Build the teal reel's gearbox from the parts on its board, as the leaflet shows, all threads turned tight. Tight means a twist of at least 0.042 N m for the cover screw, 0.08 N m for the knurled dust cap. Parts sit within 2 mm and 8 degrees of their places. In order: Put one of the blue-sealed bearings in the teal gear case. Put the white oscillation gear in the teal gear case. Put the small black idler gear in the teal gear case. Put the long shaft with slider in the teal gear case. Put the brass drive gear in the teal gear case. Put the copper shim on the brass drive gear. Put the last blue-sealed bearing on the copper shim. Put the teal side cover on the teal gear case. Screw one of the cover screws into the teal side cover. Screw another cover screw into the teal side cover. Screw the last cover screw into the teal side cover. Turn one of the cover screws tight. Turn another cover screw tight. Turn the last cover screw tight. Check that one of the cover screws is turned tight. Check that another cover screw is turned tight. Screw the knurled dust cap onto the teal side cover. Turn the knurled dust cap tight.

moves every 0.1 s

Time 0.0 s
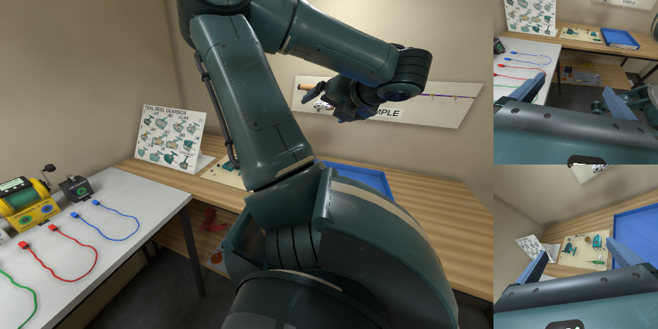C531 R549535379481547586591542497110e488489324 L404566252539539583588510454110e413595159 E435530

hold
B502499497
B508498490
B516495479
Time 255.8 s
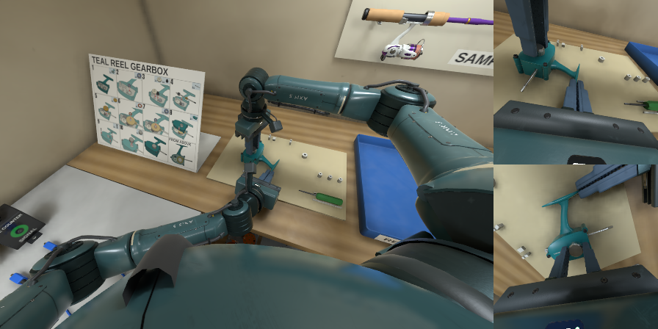C548 R507609362500600500440500420026e575552331 L520615345542534584589500455002e427592271 E480549

hold
hold
hold
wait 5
R500500500500524500500
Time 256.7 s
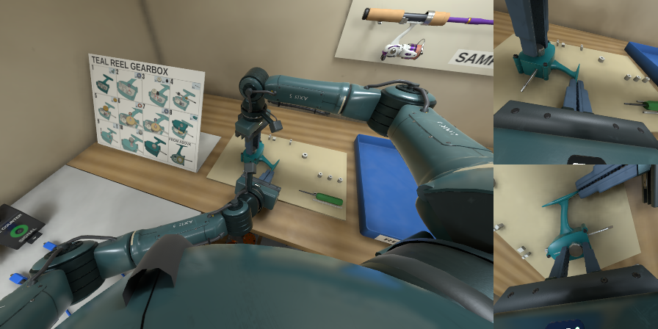C549 R507609362500600500437500423026e575552331 L520615345543534584589500455002e427592271 E480549

R500500500500549500500
R500500500500559500500
R501500500500559501500
R501500500500559501500
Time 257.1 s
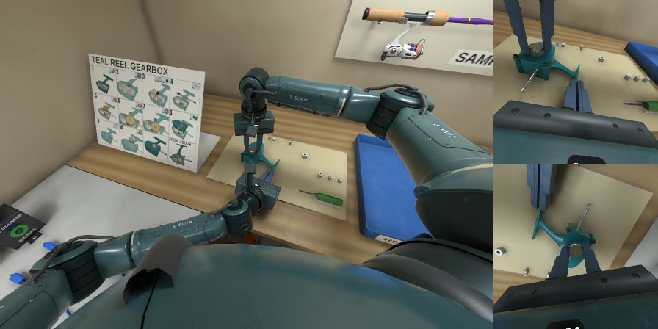C549 R507609362499600500400499497026e575554331 L520615345543534584589500455002e427592271 E480549

R501500500500559500500
R501500500500559500500
R501500500500559500500
R501500500500559500500
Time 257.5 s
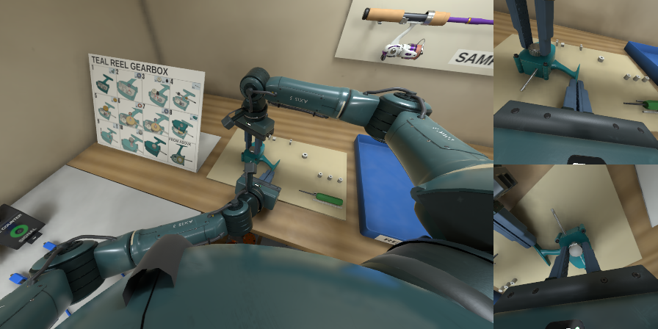C549 R507609362500600500434500575026e575556330 L520615345543534584589500454002e427592271 E480549

R500500499500560500500
R500500499500560500500
R500500499500559500500
R500500499500559500500
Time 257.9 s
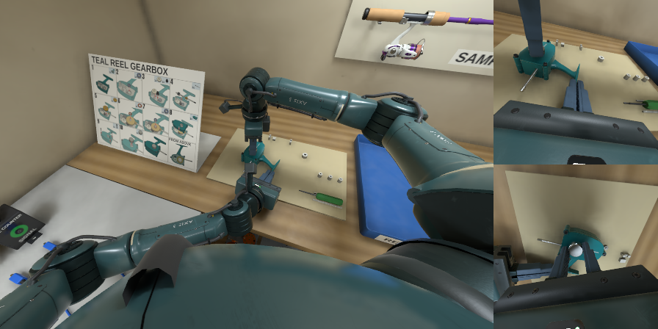C549 R507609362500600500515500599026e575558330 L520615345543534584589500454002e427592271 E480549

R500500499500559500500
R500501499499559500500
R500501499499559500500
R500500498500559500500
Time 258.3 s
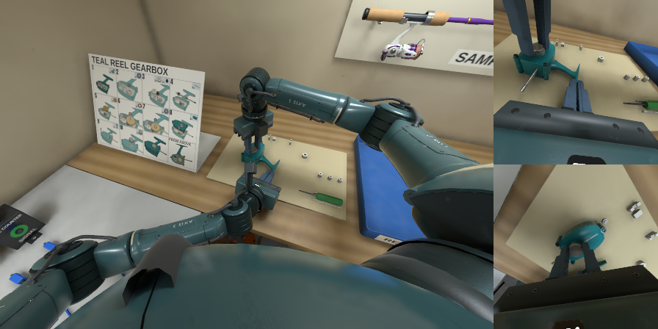C549 R507609362499600500586501551026e574560329 L520615345543534583589500454002e427592271 E480549

R500500498500559500500
R500501498499559500500
R499501499499560500500
R499501499499559499500
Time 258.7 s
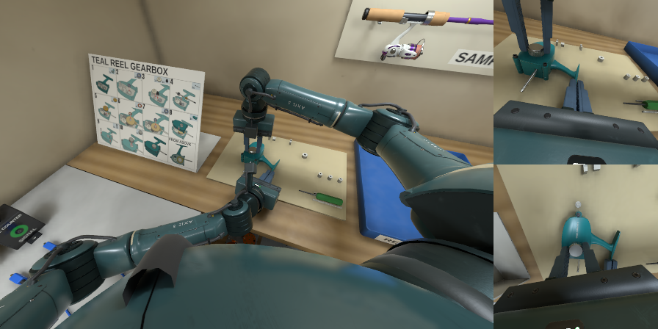C549 R507609362500600500594500467026e574563329 L520615345543534584589500454002e427592271 E480549

R499500499499559500500
R499500499500559500500
R499500499500559500500
R499500499499559500500
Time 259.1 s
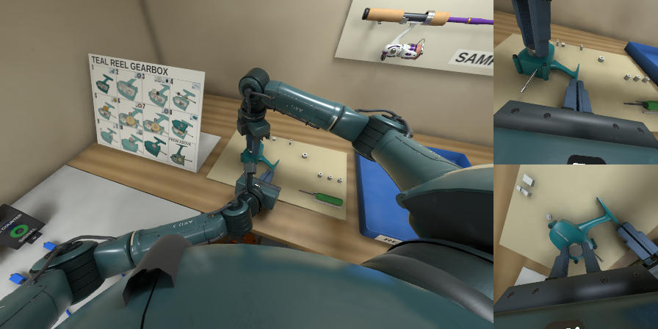C549 R507609362500600500535500406026e572566328 L520615345543534584589500455002e427592271 E480549

R500501500499556500510
R500500500500535500507
R500500500500513500500
hold
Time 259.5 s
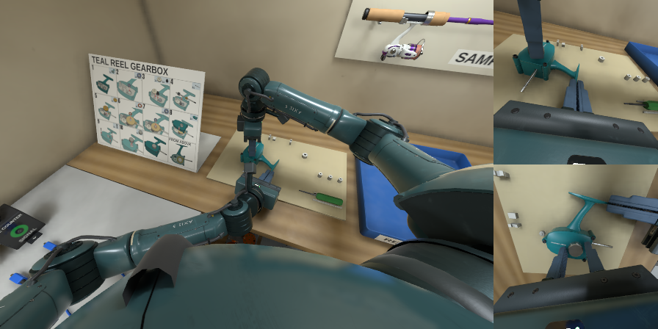C549 R507609362500600500493500400033e572568327 L520615345543534584589500455002e427592271 E480549

hold
hold
R500500500500476500500
R500500500500452500500
R501500500500442500500
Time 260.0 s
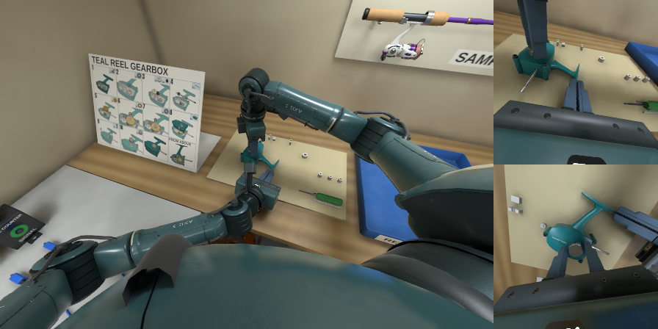C549 R507609362500600499527500404033e572567328 L520615345543534584589500455002e427592271 E480549

R500500500500442500500
R500500500500442500500
R500500501500442500500
R500500500500441500500
